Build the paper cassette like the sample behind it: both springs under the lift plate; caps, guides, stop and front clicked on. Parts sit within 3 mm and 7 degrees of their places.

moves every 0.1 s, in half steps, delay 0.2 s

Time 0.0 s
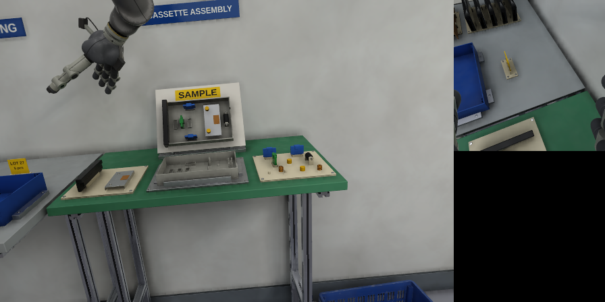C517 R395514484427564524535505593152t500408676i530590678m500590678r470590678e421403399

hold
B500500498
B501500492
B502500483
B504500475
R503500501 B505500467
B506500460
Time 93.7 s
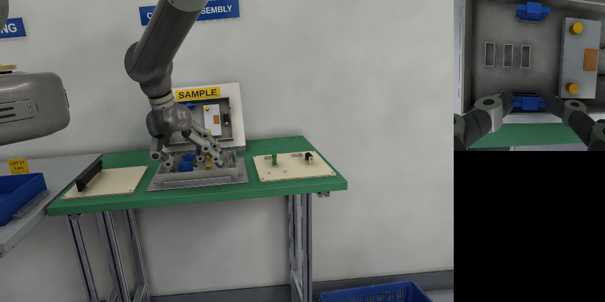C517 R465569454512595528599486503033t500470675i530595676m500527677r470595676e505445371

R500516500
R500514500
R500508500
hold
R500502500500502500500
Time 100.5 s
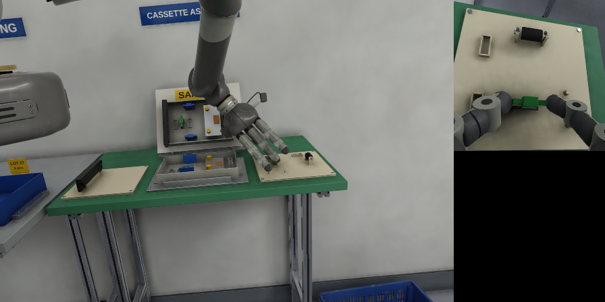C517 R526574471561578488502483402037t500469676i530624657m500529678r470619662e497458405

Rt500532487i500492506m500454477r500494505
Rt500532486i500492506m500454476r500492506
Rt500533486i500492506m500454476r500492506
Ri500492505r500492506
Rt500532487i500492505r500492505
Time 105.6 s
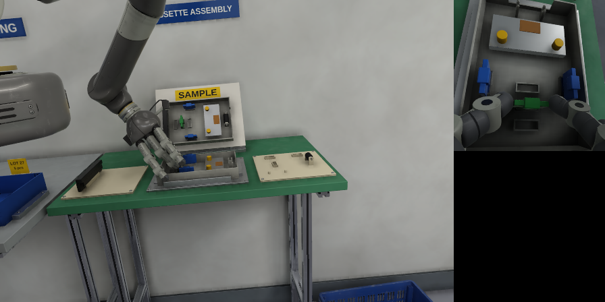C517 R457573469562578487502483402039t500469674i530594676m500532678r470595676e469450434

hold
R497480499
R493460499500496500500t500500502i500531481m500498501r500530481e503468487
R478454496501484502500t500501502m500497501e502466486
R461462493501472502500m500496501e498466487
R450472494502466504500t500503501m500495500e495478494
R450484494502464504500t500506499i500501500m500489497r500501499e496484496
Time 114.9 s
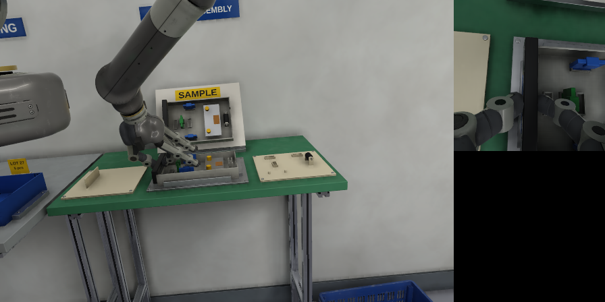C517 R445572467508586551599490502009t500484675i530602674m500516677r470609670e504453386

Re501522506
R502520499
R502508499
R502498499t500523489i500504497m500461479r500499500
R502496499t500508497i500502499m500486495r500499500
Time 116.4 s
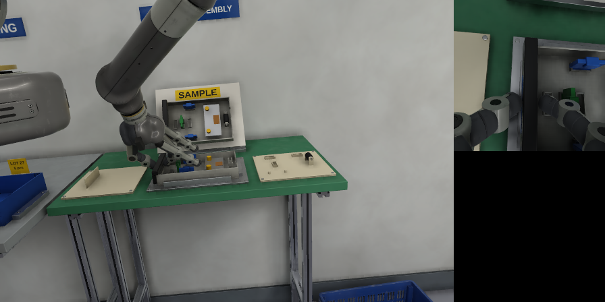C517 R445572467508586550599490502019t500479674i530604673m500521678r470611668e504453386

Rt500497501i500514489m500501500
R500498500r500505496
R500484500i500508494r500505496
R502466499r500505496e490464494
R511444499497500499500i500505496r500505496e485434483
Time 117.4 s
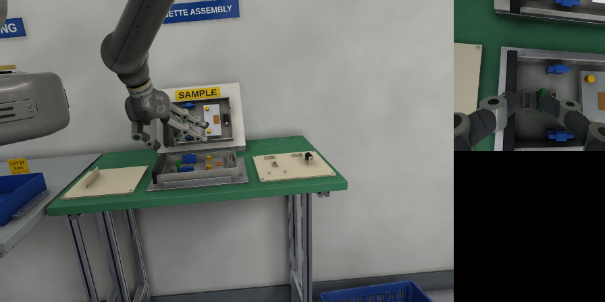C517 R453556467508588547599490502023t500476675i530620661m500522678r470620661e499434380

R525498501496500502500
Ri500501499r500503497
Rr500503497
Rr500503497
Rt500499501r500505496
Rt500490504m500510503r500506495
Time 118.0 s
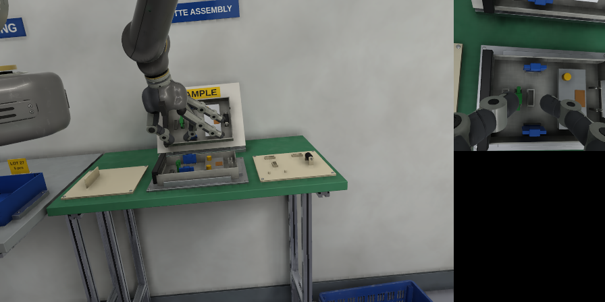C517 R461554467507590543600492502024t500476675i530625657m500523678r470617663e494425376

Rt500468508m500531507r500505496
Rt500446504m500553504r500505495
Rt500442497m500554498
Rm500540493r500504496
Rt500475493
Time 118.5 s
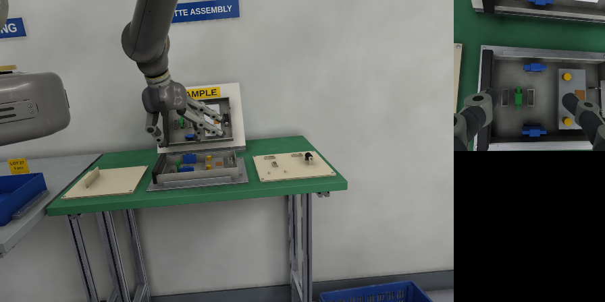C517 R461554467507590543600492502097t500441684i530625657m500561685r470621660e494425376

hold
Rm500503499
R503500501t500502499m500496500r500504497
R516502501498500501500t500511499m500488500
R532504502496500500500m500488500
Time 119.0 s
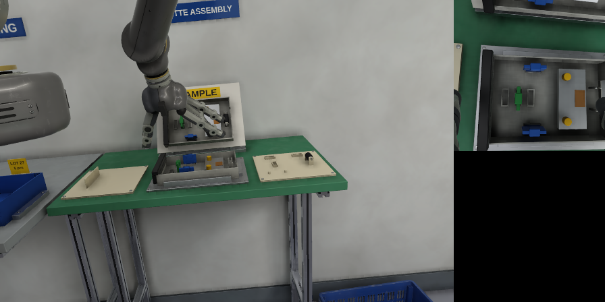C517 R461554467507590543600492502152t500408676i530625657m500590678r470621660e494425376

R555506501492500502500t500510499m500489499
R573506503490500503500t500508500m500489500e486480503
R585506504490500503500t500508500m500488500e493490499
R588508505489500501500t500507500m500488500e504506496
R588508505489500501500t500507500m500488500e518524491
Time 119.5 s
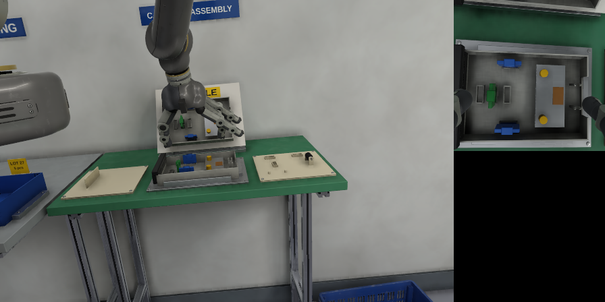C517 R475556468506592538600493502126t500422676i530625657m500572678r470625657e492421376

R587508503487500502500t500507500m500488500e528538484
R588508505487500502500t500508499m500488500
R588510505487502502500t500509499m500488500
R588510505489502501500t500509499m500488495
R587512503489500501500t500509500m500488490
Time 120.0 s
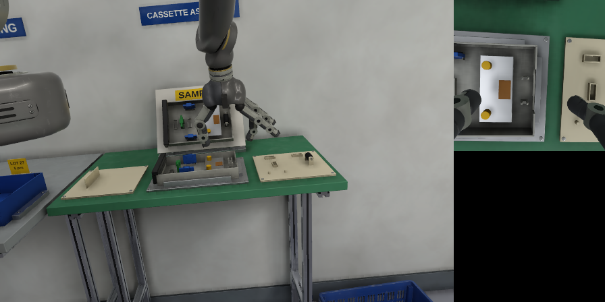C517 R499558469503596527600496502098t500433676i530625657m500554678r470625657e497428373

R587512503487500502500t500510500m500487483
R588512505487500502500t500510500m500488486
R586514506489500501500t500510500m500489492
R586514506489500501500t500512493m500490497
R588516505487500502500t500512489m500494500
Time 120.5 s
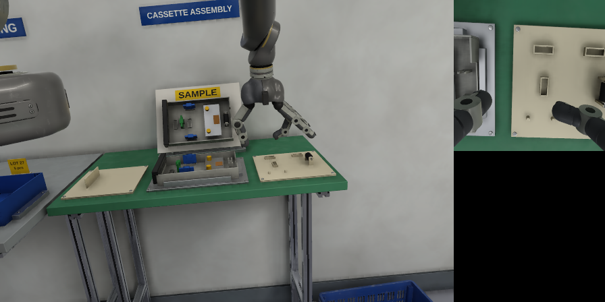C517 R523562470501599516600499503064t500446676i530625657m500533661r470625657e503442375

R586518506487500500500t500512485m500496500
R581520506487500500500t500512487m500498500
R572520506487500500500t500510492
R554520504491500500500t500508496
R535516502493500499500t500506499
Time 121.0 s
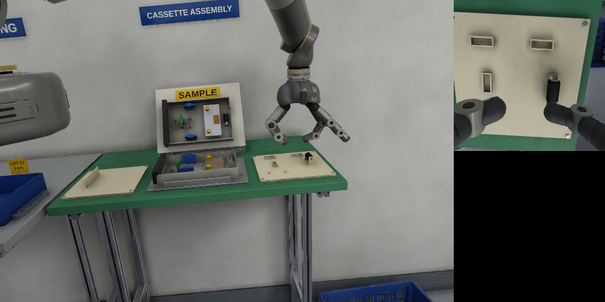C517 R546567470497600504600503503037t500465660i530625657m500525660r470625657e505458386

R518508500t500505501
hold
hold
Rt500501500
R500502500
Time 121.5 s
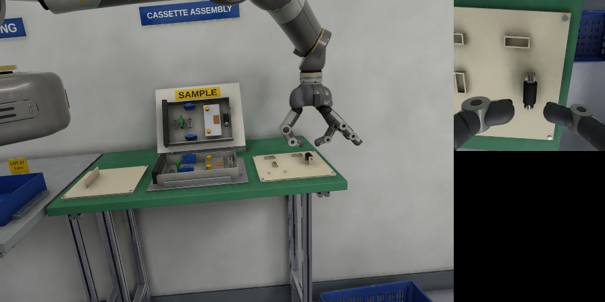C517 R553570471497600500600503503029t500472658i530625657m500525660r470625657e503467394

R502520499
R502540499
R500544500
R501534502
R500518500
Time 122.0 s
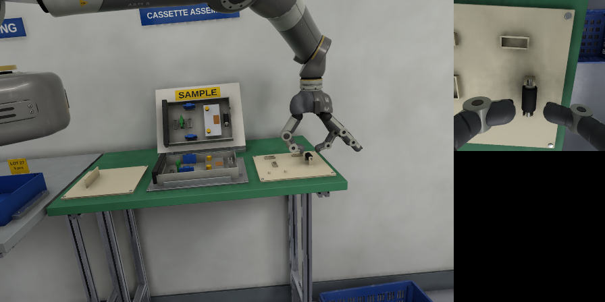C517 R553575471497600500600503503028t500473658i530625657m500525660r470625657e503470394

hold
hold
Rt500504500m500496500
Rt500511500m500489500
Rt500501499i500499501m500497499r500499501
Rt500501500i500500499m500498500r500500499
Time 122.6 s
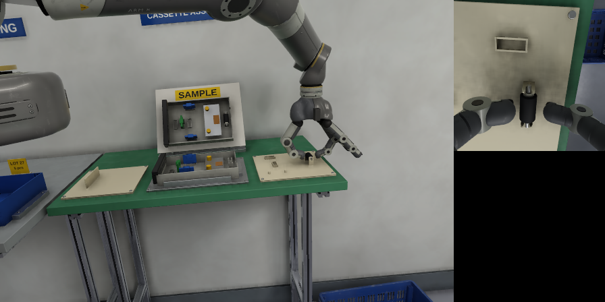C517 R553579471497600500600503503028t500473658i530625657m500525660r470625657e503473395

Rt500497500i500500499m500499500r500500499
Rt500501499i500498501m500495498r500498501
Rt500504498i500495504m500491497r500496504
Rt500505500i500501500m500496500r500501500
hold
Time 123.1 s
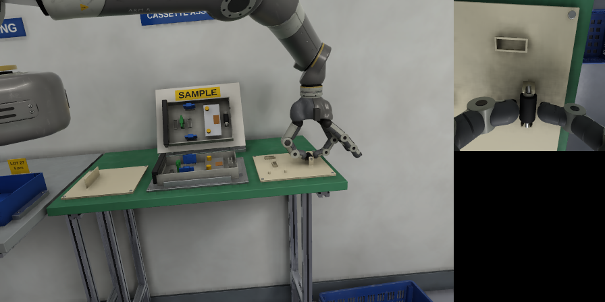C517 R553579471498600500600502503017t500477658i530624657m500518660r470624657e503473395

Rt500500501i500502498r500502499
Rt500501499i500497503m500496498r500497503
Ri500495505r500495504
Rt500503499i500492506m500495498r500495504
Rt500503499i500495504m500495498r500496503
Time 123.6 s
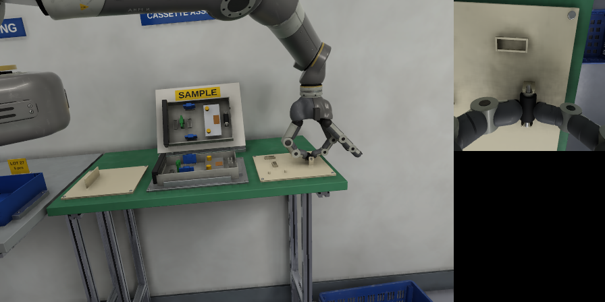C517 R553578471498600500600502503011t500480658i530623658m500514660r470624658e503472395

Rt500504499i500494504m500494498r500498501
R498498501i500492505m500493497r500499500
R498484501t500505498m500492496r500499500
R494468501i500492505m500490495r500501499
R466456499t500506497i500492505r500502499
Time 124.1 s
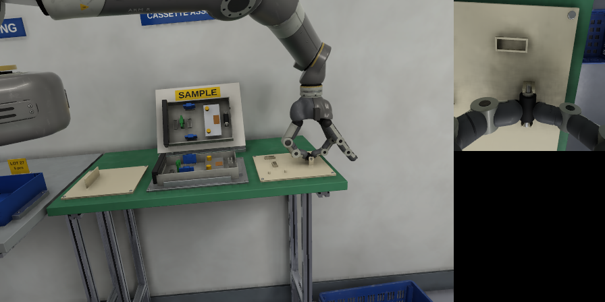C517 R553578471497600500600503503010t500481658i530614665m500514660r470611668e503472395

R436456497i500492504m500489494r500502499
R413468497i500492504r500501499
R400482497i500493504
R395492497
R395496497i500495503
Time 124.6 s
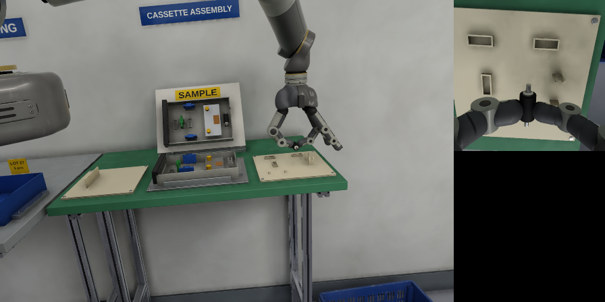C517 R543569471498600500600502503010t500481658i530602672m500514660r470609669e504459389

R395500497
R395504497
R398510498499498503500
R405516499
R434524498
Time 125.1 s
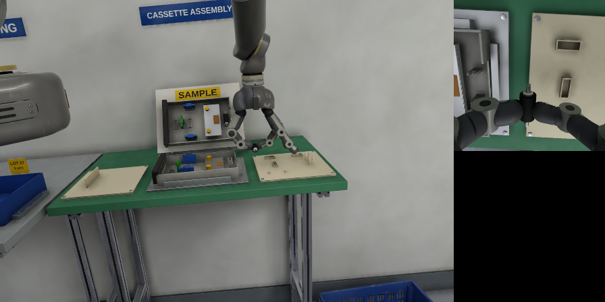C517 R512568470498600500600502503010t500481658i530595676m500514660r470604673e501445388

R463528498
R485518501
hold
hold
hold
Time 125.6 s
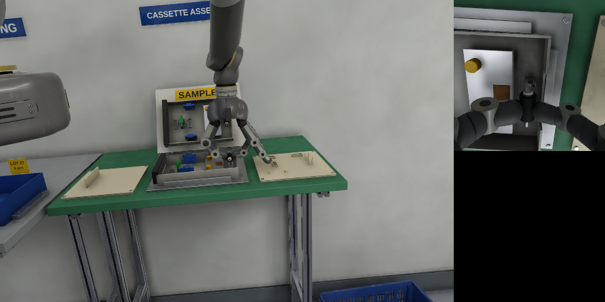C517 R496574470497600500600503504010t500481658i530595676m500514660r470603673e499444392

R502500499
R504502498
R504506498
R502508499
R500510500
